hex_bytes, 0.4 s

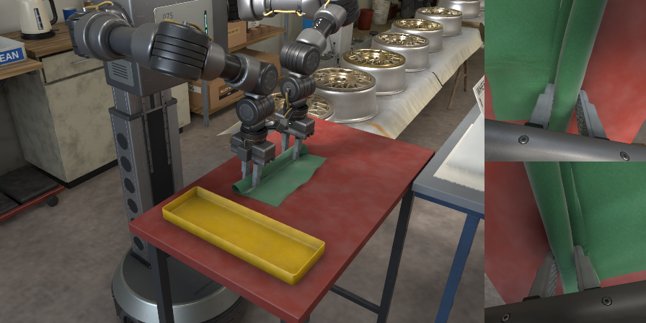R 19 625 1002, -5 100 4, 76 6 -64, 23. L 137 623 1142, -5 100 4, -77 -6 64, 28. Base. Camera 642, 0 50 87, 100 1 0

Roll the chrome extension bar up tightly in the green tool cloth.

7FF7FB7E27F88027ED9947FF8077E27F8805801994800800800
